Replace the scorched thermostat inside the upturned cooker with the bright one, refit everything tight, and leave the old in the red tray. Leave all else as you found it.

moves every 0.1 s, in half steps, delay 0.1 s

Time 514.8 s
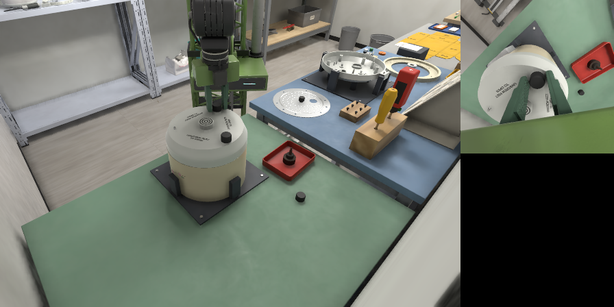C541 R492605414500600500593500536032e490457493

R500500500500418500500
R500500500500418500500
R500500500500418500500
R500500500500418500500
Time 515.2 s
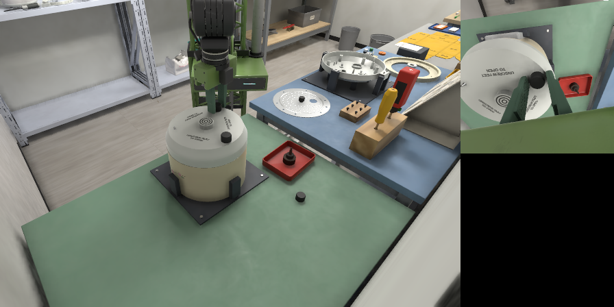C541 R492605414500600500559500581032e490457493

R500500500500418500500
R500500500500418500500
R500500500500418500500
R500500500500418500500
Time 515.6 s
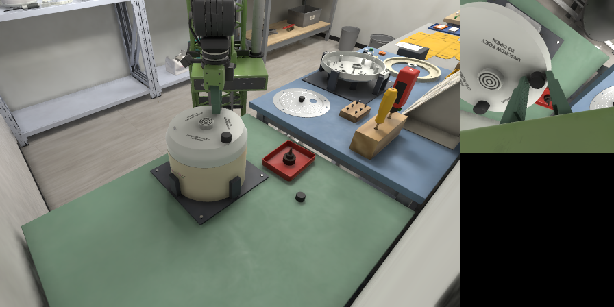C541 R492605414500600500500500600032e490457493

R500500500500418500500
R500500500500418500500
R500500500500418500500
R500500500500418500500
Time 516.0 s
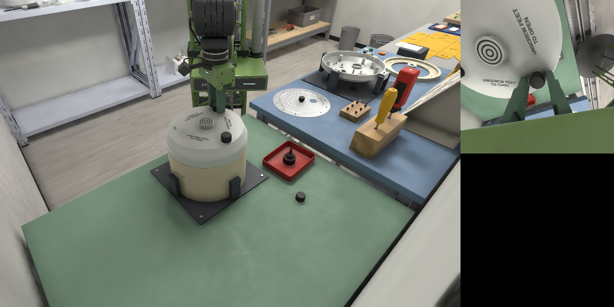C541 R492605414500600500441500581032e490457493

R500500500500418500500
R500500500500418500500
R500500500500418500500
R500500500500418500500
